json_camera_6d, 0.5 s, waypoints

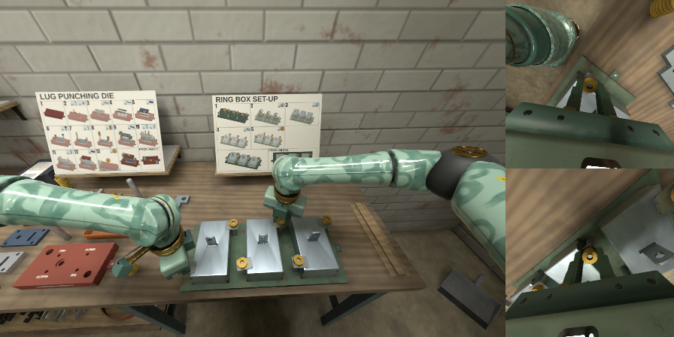R 91 166 554, 0 75 66, 92 25 -29, 26. L -180 248 449, 0 76 66, -47 -58 67, 24. Base. Camera 572, 0 -76 -65
{"right": {"position": [0.091, 0.166, 0.554], "rotation": [0.384, -0.608, 0.695, 0.924, 0.252, -0.289], "gripper": 0.026}, "left": {"position": [-0.180, 0.248, 0.449], "rotation": [-0.884, 0.306, -0.353, -0.467, -0.580, 0.668], "gripper": 0.024}, "base": [0.000, 0.000, 0.000]}

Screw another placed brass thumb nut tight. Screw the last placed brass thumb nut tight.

{"right": {"position": [0.091, 0.166, 0.554], "rotation": [0.997, -0.054, 0.060, 0.081, 0.655, -0.752], "gripper": 0.000}, "left": {"position": [-0.180, 0.248, 0.449], "rotation": [-0.877, -0.314, 0.364, 0.481, -0.575, 0.662], "gripper": 0.000}, "base": [0.000, 0.000, -0.001]}
